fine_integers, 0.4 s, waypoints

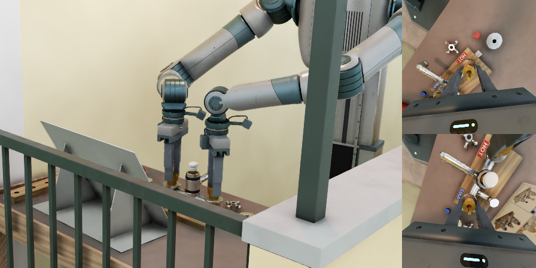R 553 -346 90, 0 0 -100, 99 16 0, 39. L 583 -183 91, 0 0 -100, 75 66 0, 48. Base. Camera 2038 576 701, -84 -47 -26, -50 87 4
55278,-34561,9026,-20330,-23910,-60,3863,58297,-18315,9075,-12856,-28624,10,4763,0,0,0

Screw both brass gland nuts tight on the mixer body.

55220,-34483,8994,-25232,-18659,-67,5363,58266,-18288,9108,2961,-31290,-33,4763,-8,-2,0
